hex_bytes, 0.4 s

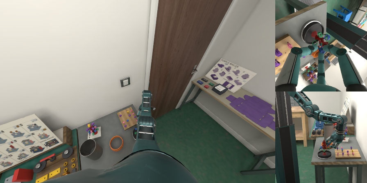R 34 749 357, -22 67 -71, -21 -74 -64, 16, tips 0 -20 152, 13 7 153, -13 7 153. Base. Head 20 47. Camera 880, 0 73 68, 100 0 0

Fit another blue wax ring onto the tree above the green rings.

8077CE88F7797DC80CFDB800800800800800800800800800800800800800800
